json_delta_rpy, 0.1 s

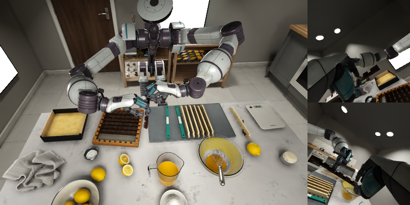R 858 -128 313, 4 67 -74, 15 73 67, 20, tips 21 38 153, 30 78 154, 6 78 154. L 760 -98 304, -1 -71 -70, -1 70 -71, 2, tips 25 -42 134, 27 -73 135, 9 -56 79. Base. Camera 1414 -140 913, -71 8 -70, 10 99 0

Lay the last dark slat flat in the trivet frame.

{"right": {"position": {"x": 0.1, "y": 2.9, "z": -3.4}, "grip": 0.17}, "left": {"grip": 0.00}}
